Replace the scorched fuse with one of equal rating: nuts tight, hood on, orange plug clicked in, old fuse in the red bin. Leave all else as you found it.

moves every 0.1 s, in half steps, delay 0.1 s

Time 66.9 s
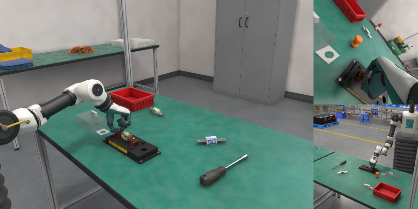C520 R458617489509599489559503580000t518538606i518558608m506544568r490541561l479540555e383573418

R495500504491398510500t500507496i502491495m500500498r499501498
R495500504490398513500i502490495m500500498l500501499
R494498502494418511500t501504498i501495498m500500499r500500499
R494498501499460507500t501500500i500500501m500500501r501500501l500500501
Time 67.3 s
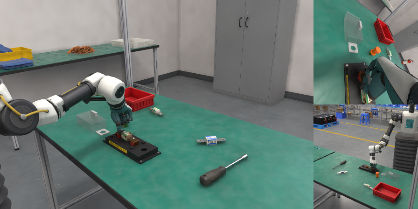C520 R458617490510599490489511599000t517537606i519558607m507544566r490542559l478541553e399567416

R495498498502514499500t500498500i499503500l500499501
R496498495506564493500
R496496495509592492500i500502500
R497494497511600489500
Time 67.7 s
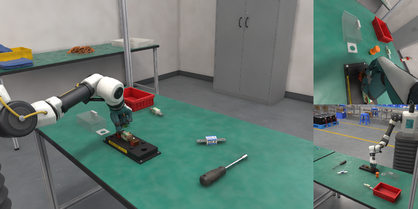C520 R458618489509599490511509599002t517535606i518560608m507544567r491542560l478540554e398568415

R497494499511600489500
R498496501509600490500
R498496501508600488500
R498496501508600488500
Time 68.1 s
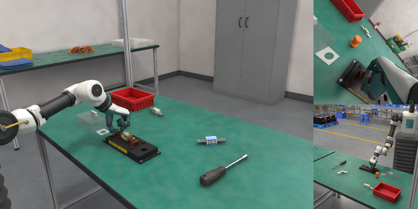C520 R457617488508599491576500565002t517535606i518561608m507544567r491542560l478540554e383574417

R496496500508600488500t500503500i500496500m500499508r499498506l501499505
R496494502508600488500t500505500i500495500
R495494504508602488500i500497500
R495494504507574491500t500498500i500499499
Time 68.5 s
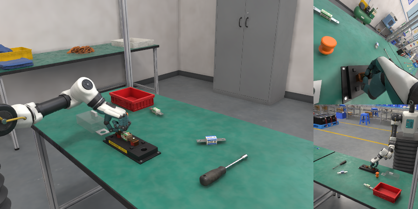C520 R457617488508599491600492495000t517537606i518558608m507543574r490540565l479539559e376572430

R498496501502532495500t502502498i501497498m500501499r500500499
Ri501495497m500500497r500501498l500500498
Rt501504498m500500497r500500497
R497496499500498500500t501505497i501494497m500500497r500500497l500500497
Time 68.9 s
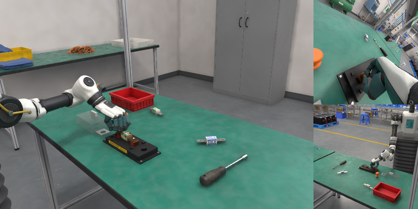C520 R457617488509599491595488472000t518537606i519557608m507543572r490541564l479539558e377569437

R498498501497468503500m500500497r500500497
R500498500492428508500t500505497m500500497r500500497l501501498
R500498500491406510500t500506497m500500497r500500497l501501498
R500498500491400510500t500507497i501493497m500500497l501501498
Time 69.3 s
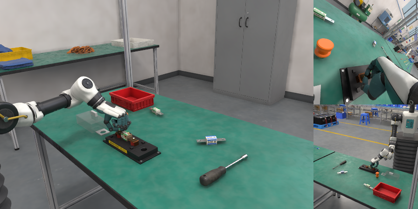C520 R457617488509599490599492507000t518537606i519557608m507543569r490540561l479540555e376571432

R500498500491400508500t500508496i501492496m500500497r500501497l500500498
R498498501491400508500t501509495i502491495m500500497l500500498
R499498503491400510500t501510495i502490495m500501498l500501498
R497500503491400510500t501510494r500501499
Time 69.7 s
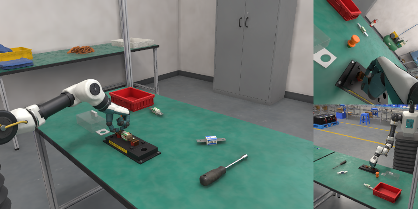C520 R458617489509599490568501573000t518537606i519557608m507544565r490541558l479540552e381574419

R496500502491398510500t501511493i502489494m500501499
R494500502492398512500t501512493r500501499
R494500502492402512500t501510494i501490495
R494498501495434509500t501504498i500496498
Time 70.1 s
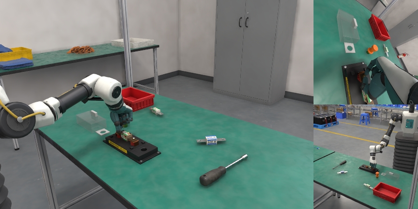C520 R458617490510599490499510599000t517537606i520557607m507545564r490542557l479541552e397569415

R495498498500480504500t501499500i500501500r500499500
R497500497504536498500t501497500i500503500
R496498495506580493500
R496496495509598490500t500498500
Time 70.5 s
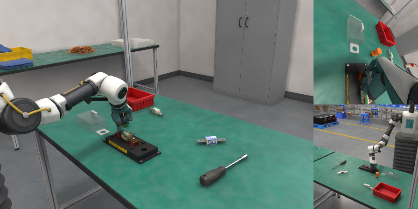C520 R458618489508599490500510599002t518535606i519559607m507545564r490541557l479541552e400567416

R497494497511600489500
R497494499509600490500
R497496499508600488500
R497498499508600488500
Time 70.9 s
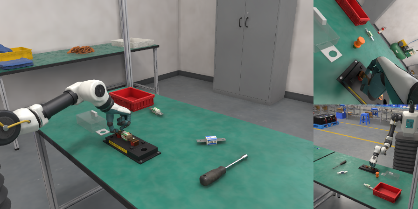C520 R457617488507599491568502573003t518534606i518560608m507545564r490541557l479541552e385573416

R497496499508600488500
R496496502508602488500t500505500m499499511r500499509l500498508
R494494502508604488500
R497494503506592489500i500501500m500500508
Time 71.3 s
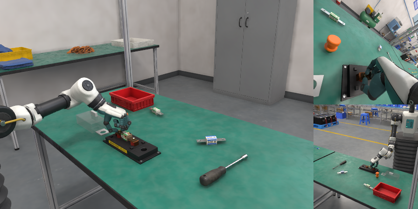C520 R457618488508599491600493507000t518536606i518560607m506543570r490540562l479539556e376573428

R499494503503556492500t500498500i499500500
R500496500499508498500t500501498i500497499m500500499r500500499l500500499
R501496497495454504500t500501498m500500497r500500498
R501496497493414509500t500503498i500496499m500500497r500500497l501500498
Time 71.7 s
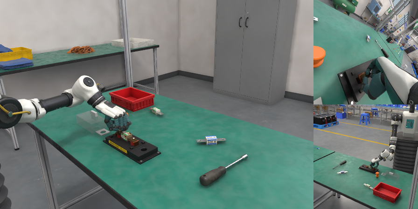C520 R457617489508599491598490481000t517537606i518559607m506544573r490540565l478539559e377569437

R501496497491400510500t501504498i501497499m500500497l501501498
R500496500492400508500i501496498m500500497r500501498l501501498
R499496503492400508500t501505498i501495498r500501498l500500498
R500496504493400509500i501494497m500500498r500501498l500500498
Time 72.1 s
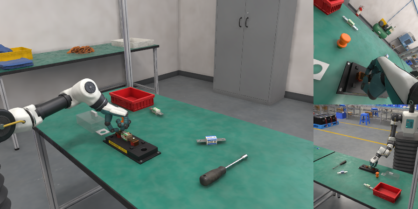C520 R457617488508599490586498551000t518538605i519559607m506544569r490541562l479540556e378574423

R498498505493398509500t500505498i501493497m500500498r499501498
R496498506491398510500t500506497i501492496r499501498l500501498
R495498504491398510500t500507497m500500498
R495498504492398512500t501508496i502491496r500500498
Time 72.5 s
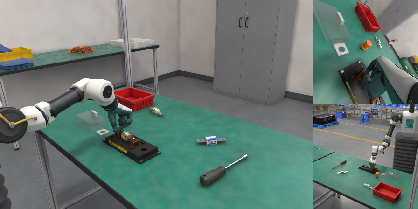C520 R458617489509599490527508596000t517538606i518558607m506544567r490542560l479541554e391571414

R494498502495416509500t501504498i501495498r500500499
R496498502500458504500t500501500i500499500m500500501r500500501l500500501
R496498500503510501500t500498500i499502500
R497498497505560496500
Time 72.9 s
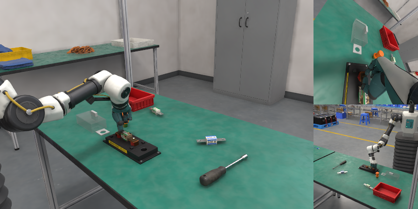C520 R458617490508599491481510598000t517537606i519558607m506544566r490542559l478541554e402565418

R496498495508590492500i500502500
R498494496509600490500m500500502r500499501l500499501
R499494498508602488500t501499500m500500503r500500502
R497496499508602488500m500500502r500500502
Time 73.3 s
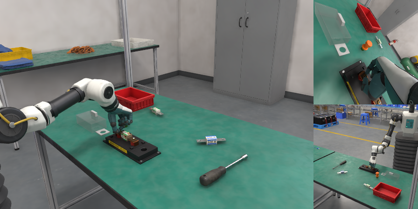C520 R457617489507599491544505589002t517535606i518560607m506544568r490541561l478540555e391571414

R497496499508602488500r500500501l501500501
R497494499508600488500
R496494502508602488500t500502500i500498500m500500505r500499504l501499504
R496494502508602488500t500504500i500500501
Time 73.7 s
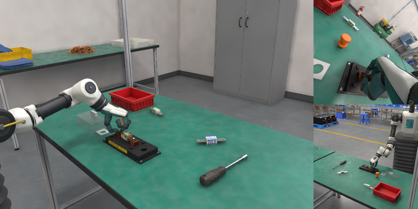C520 R457617488507599491594497535002t518535606i518560607m506544569r490541562l478540556e378574422

R496494502508604488500
R496494502504576490500
R498494501501536493500t500500499i500497499
Rt500501498i500496498m500500498r500500498l500501499
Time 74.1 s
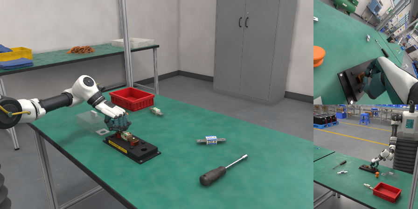C520 R456617488508599491596490473000t517537607i519560608m506544574r490540566l479539559e377569436

Rt501502498i501495498m500500497r500500497l500501498
Rt501503498i501496498m500500497l500500497
R498496501497472503500t501505498m500500497r500500497l501500498
R501498502494430507500i500496498m500500497r500500497l501501498
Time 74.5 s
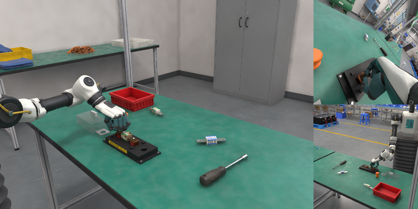C520 R457617488508599491596489474000t518537606i519557607m507544571r490540563l479539557e377569437

R500498500493406509500m500500497l501501498
R500498500493400509500i501495498m500500497r500500497l500500498
R500498500492400508500t501507496i502493496m500500497l500500498
R501498502492400508500t501508496m500500497r500501497l500500498
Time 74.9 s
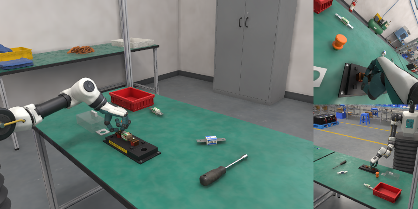C520 R457617488508599491591497542000t518537606i519558607m507544567r490540560l479540554e377573425

R499498503491400510500t501509495i501491496m500500497l500501498
R497498503491400510500m500501498
R497498503493400509500t501510494i501490495r500501499l500501499
R494500502493400509500t501511494r500502499
